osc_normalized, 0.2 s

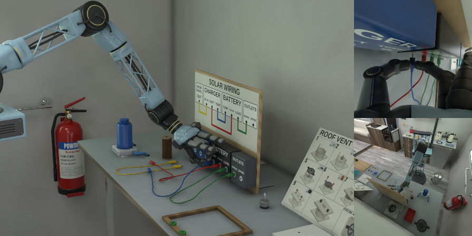R 866 -232 66, 35 -67 -65, -15 -73 67, 6, tips 0 -17 158, 30 122 159, 0 12 160, -30 124 157. Camera -490 -1793 780, 59 77 -25, 79 -61 0

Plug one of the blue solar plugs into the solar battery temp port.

[0.012, 0.001, 0.007, 0.000, 0.000, 0.000, 1.00, 0.000, 0.000, 0.000, 0.000, 0.000, 0.000, 0.000, 0.000, 0.000, 0.000, 0.000, 0.000]
